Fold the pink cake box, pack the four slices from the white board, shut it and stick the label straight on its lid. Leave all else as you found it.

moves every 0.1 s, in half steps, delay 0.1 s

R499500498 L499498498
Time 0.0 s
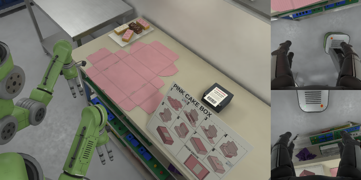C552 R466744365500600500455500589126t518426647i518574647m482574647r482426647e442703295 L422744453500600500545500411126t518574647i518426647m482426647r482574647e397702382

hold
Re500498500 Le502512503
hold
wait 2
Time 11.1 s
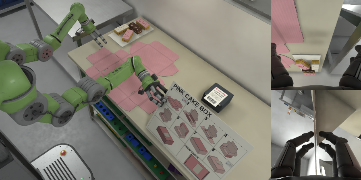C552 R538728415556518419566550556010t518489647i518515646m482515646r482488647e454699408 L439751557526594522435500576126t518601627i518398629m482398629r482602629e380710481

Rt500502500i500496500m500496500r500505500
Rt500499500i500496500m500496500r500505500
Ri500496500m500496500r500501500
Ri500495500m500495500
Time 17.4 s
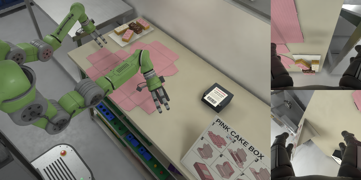C552 R535737420542569442507561579126t518422645i518576645m482575645r482425646e454692401 L439751557526594522435500576126t518600627i518398629m482398629r482602629e380711481

R415524592524472547500t500511504i500488504m500485505r500515505
R416526594524470544500t500503502i500499501m500499501r500500501
R416526591526468543500
R416526591527468542500t500496499
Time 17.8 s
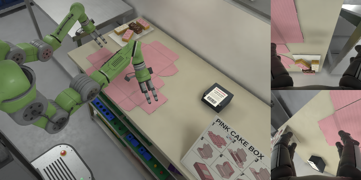C552 R517742440529588462473545585126t518427647i518572647m482571648r482429648e450689403 L439751557526594522435500576126t518600627i518398629m482398629r482602629e380711481

R416526591529466541500
R415528592531464537500
R415526592534464533500
R416526591535464532500
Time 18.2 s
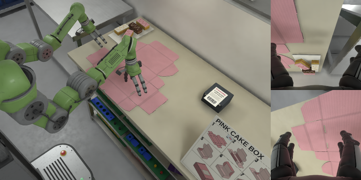C552 R500748459511598486444518581126t518426647i518574647m482573647r482426647e447688405 L439751558526594522435500576126t518600627i518398629m482398629r482602629e380711481

R432522576529470526500
R463512541517482515500
hold
hold
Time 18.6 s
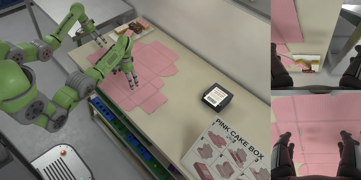C552 R491751470501600500432501573126t518426647i518574647m482573647r482426647e446689406 L439751558526594522435500576126t518600627i518398629m482398629r482602629e380711481

hold
hold
hold
R501500494
hold
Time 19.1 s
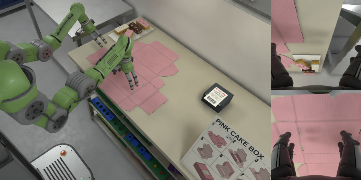C552 R491751470500600500432500573126t518426647i518574647m482573647r482426647e446689406 L439751557526594522435500576126t518600627i518398629m482398629r482602629e380711481

hold
hold
R500526493
R501552490
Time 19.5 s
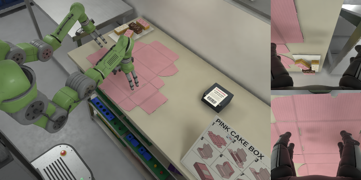C552 R491752470500600500432500573126t518426647i518574647m482573647r482426647e446690406 L439751558526594522435500576126t518600627i518398629m482398629r482602629e380711481

R501564490
R501552494
R501546494
R499538496
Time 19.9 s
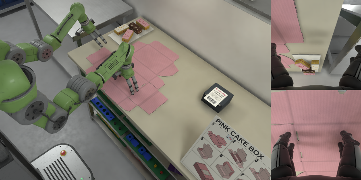C552 R491764469500600500432500573126t518426647i518574647m482573647r482426647e446695405 L439751558526594522435500576126t518600627i518398629m482398629r482602629e380711481

R498524497
Rt500501500r500501500
R491522489
R481522482i500499500
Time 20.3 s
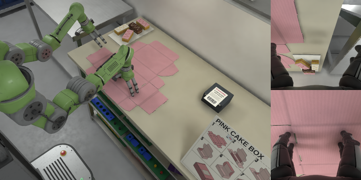C552 R491765469501600501432500573126t518425646i518575647m482574647r482425647e446696405 L438751557526594522435500576126t518600627i518398629m482398629r482602629e381711481

R467522472497502502500t500502501r500502500
R456520462t500503501
R451520458t501504502
R450520456498502501500t501505502i500497501r500503501
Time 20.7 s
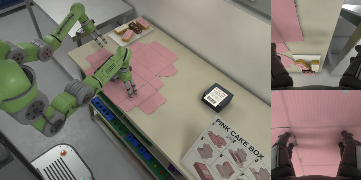C552 R486765465501600501433500574126t518424645i518576645m482576646r482425646e441699399 L439751558526594522435500576126t518600627i518398629m482398629r482602629e381711481

R450520456t501505502i500496502r500503501
R451520458498502504500i500497501m500496501r500501500
R452520460498502504500t501508503i500491504m500490504r500507503
R452520460498502504500t501507502i500492503m500491503r500506502e469520460
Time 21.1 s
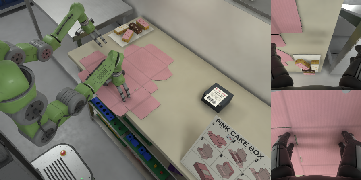C552 R478765458501600501434500575126t518423645i518576645m482575646r482425645e434702392 L438751557526594522435500576126t518601627i518398629m482398629r482602629e381711481

R451520455498502504500i500493503m500493503r500505503e469522460
R453520457t501506502i500494502r500504501
R467520469m500495502
R483520482t501504502i500496502m500496502r500503501
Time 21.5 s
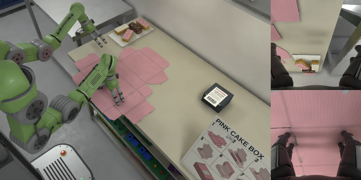C552 R469765452501600501435500576126t518424645i518576646m482575646r482425646e429704385 L439751557526594522435500576126t518601627i518398629m482398629r482602629e381711481

Rm500497501r500502501
Ri500497501r500501501
R493520490498502501500t501503502m500498501 L502498499499500498500
R492520488506500494500t501505502i500495502m500496502r500503502 L510502501495502492500
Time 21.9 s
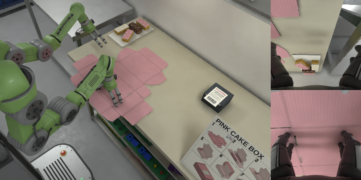C552 R469765452501600501435500576126t518424645i518576646m482575646r482425646e429704384 L439751557526594522435500576126t518600627i518398629m482398629r482602629e381711481

R492520488513498484500t501507503i500493503m500493503r500506503 L519508504488506486500
R491522487519498478500i500492503 L525512505486508483500
R492522488523498473500i500493503r500505502 L526512507486508483500
R492522488526498471500t500506502i500494502m500495501r500504501 L529514507485508481500
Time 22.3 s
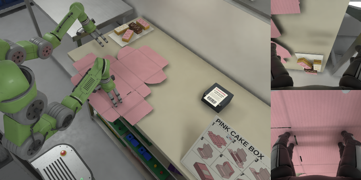C552 R469765451513598512434500575126t518424646i518576646m482574647r482426647e422708375 L443753558536592513439512578126t518601627i518398629m482398629r482602629e381707486

R493524490528498470500t500505502i500495502m500496501r500503501 L530514506485508481500
R495524492526498471500i500496502m500497501 L533514502485508481500
R497522492523498473500t500505502r500502501 L537512497486508483500
R498520494519498478500m500498501 L536510486488506489500
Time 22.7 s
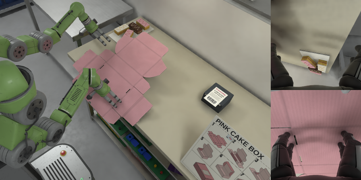C552 R468765451534589529434500575126t518423646i518575646m482573647r482425646e414714361 L449756559548588501446529579126t518601627i518398629m482398629r482602629e382702492

R499520496516498485500 L537506473489504495500
R502520496511498491500t500504501i500497501r500501500 L544502454491502501500
R503518498506498494500m500499500 L551498440492502505500
L555498430492500505500
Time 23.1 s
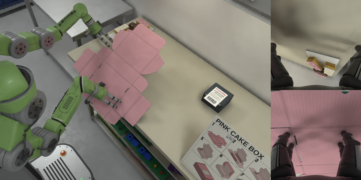C552 R467765450543582538434500575126t518423645i518575646m482574647r482425646e412715355 L457756552550586493449536578126t518601627i518398629m482398629r482602629e386701491

Rt500504502i500498501r500501500 L554498429490500507500
L541496432481502508500
L526488437471506507500
L504482445465508501500
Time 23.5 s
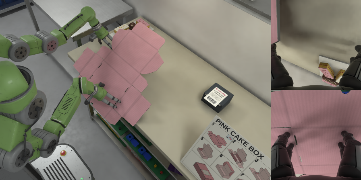C552 R467765450544581538434500575126t518424645i518576646m482574646r482425646e412715355 L466755538546587484448541575126t518601627i518398629m482398629r482602629e391699488

R504518499499500503500 L490476449461506495500
R504518499496498505500t500505502i500496502m500496502r500503502 L476476453465504497500
R506518501494498509500t500505502i500495502m500495502r500505502 L471476457473504503500
R508520502487498516500 L473484470485502510500
